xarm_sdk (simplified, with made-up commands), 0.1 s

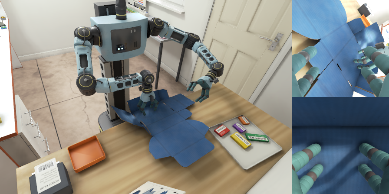R 420 -18 797, 18 0 -98, 0 100 0, 56, tips 18 -36 131, 19 36 130, -19 37 131, -19 -37 131. L 542 214 916, 17 -89 -43, -63 -43 65, 70, tips 19 43 131, 19 -43 131, -19 -43 131, -19 42 131. Base. Camera 982 -432 1513, -62 43 -66, 53 85 5
right.set_servo_cartesian([419.6, -17.6, 796.9, -180.0, 10.3, 180.0])
right.set_gripper_position(425)
right.move_thumb(18.4, -36.5, 130.6)
right.move_index(18.6, 35.6, 130.5)
right.move_middle(-18.6, 37.1, 130.5)
right.move_ring(-18.6, -36.5, 130.7)
left.set_servo_cartesian([542.3, 214.0, 915.8, 123.1, -38.9, -11.8])
left.set_gripper_position(529)
left.move_thumb(18.7, 42.9, 131.4)
left.move_index(18.6, -42.8, 131.0)
left.move_middle(-18.6, -42.7, 130.8)
left.move_ring(-18.6, 42.5, 131.2)
base.move(0.0, 0.0, 0.0)

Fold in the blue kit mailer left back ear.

right.set_servo_cartesian([417.9, -17.9, 790.7, -180.0, 16.5, 179.9])
right.set_gripper_position(483)
right.move_thumb(18.4, -39.0, 131.2)
right.move_index(18.6, 40.2, 131.3)
right.move_middle(-18.6, 39.2, 130.7)
right.move_ring(-18.6, -40.3, 131.3)
left.set_servo_cartesian([564.4, 212.0, 900.8, 113.6, -24.4, 1.7])
left.set_gripper_position(527)
left.move_thumb(18.7, 42.6, 131.4)
left.move_index(18.6, -42.9, 131.4)
left.move_middle(-18.6, -43.0, 130.8)
left.move_ring(-18.6, 42.8, 131.2)
base.move(-0.1, -0.1, 0.0)
